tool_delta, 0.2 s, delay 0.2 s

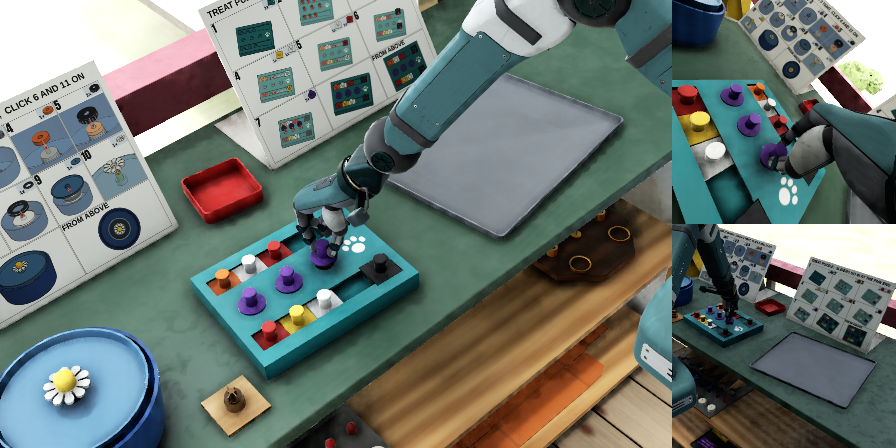R -105 897 907, -4 100 -6, -87 0 49, 6, tips 15 31 125, 16 60 126, 6 44 70. Camera 1785, -6 68 73, 100 9 0

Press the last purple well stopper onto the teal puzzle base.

R500501504500500500494t501505499i501495499m500500500
